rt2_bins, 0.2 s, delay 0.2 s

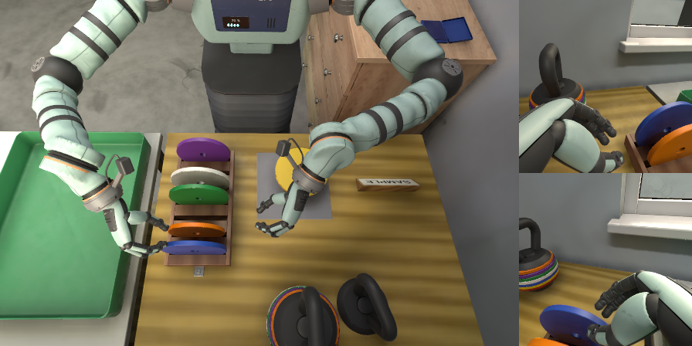R 654 -172 167, -3 67 -74, 99 -11 -13, 18, tips 12 24 104, 20 55 105, 5 55 105. L 613 25 153, -2 -71 -70, -99 -10 12, 17, tips 12 -25 104, 20 -55 105, 5 -54 105. Base. Camera 773 9 715, -42 2 -91, 0 100 2

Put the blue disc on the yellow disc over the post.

0 129 121 107 130 116 130 198 128 128 128 128 128 128 128 128 128 142 111 112 125 117 126 200 128 128 128 128 128 128 128 128 128 128 128 128
